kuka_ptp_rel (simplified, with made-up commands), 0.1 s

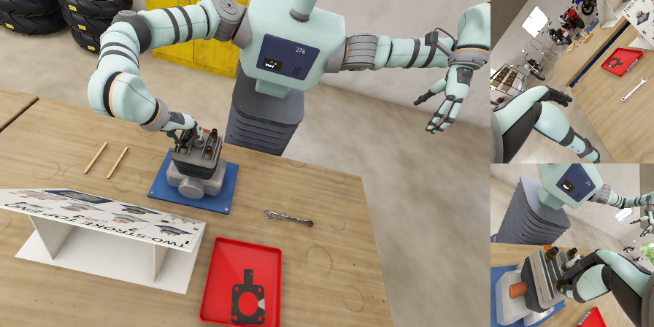R joints 83 61 -58 70 -95 124 47, 517 -232 227, -4 6 -100, -55 83 7, 4, tips 12 29 104, 21 47 106, 4 45 104. L joints 137 112 -90 127 -111 100 -167, 391 328 397, 0 0 -100, -100 0 0, 81, tips 13 10 103, 18 -89 104, 3 -90 105. Torso joints 211. Base. Camera 871 -115 665, -60 8 -79, -14 97 20

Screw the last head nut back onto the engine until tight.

R: PTP_REL {A1 -4.44, A2 2.67, A3 4.97, A4 6.83, A5 -0.06, A6 -9.78, A7 17.13}
R: GRIP(0.0)
